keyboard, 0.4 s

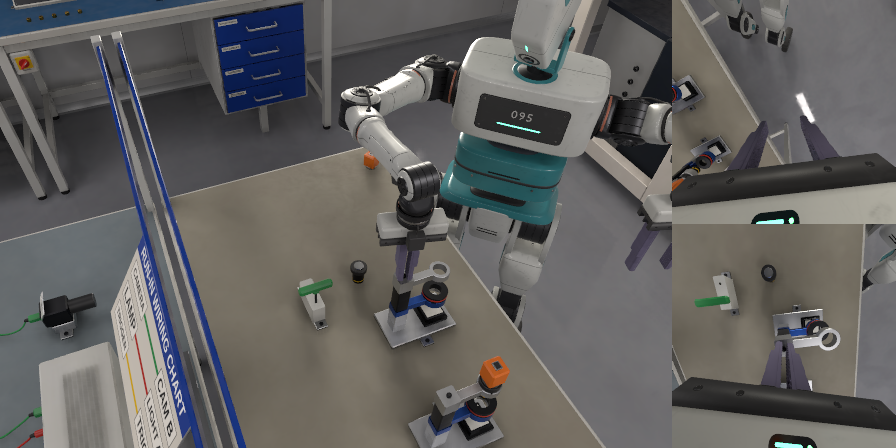R 152 926 734, 0 100 0, 99 0 13, 8. L 621 846 701, 0 100 0, 100 0 7, 60. Base. Camera 1135, 1 73 69, 100 -1 0

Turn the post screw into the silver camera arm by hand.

R> e32 x8
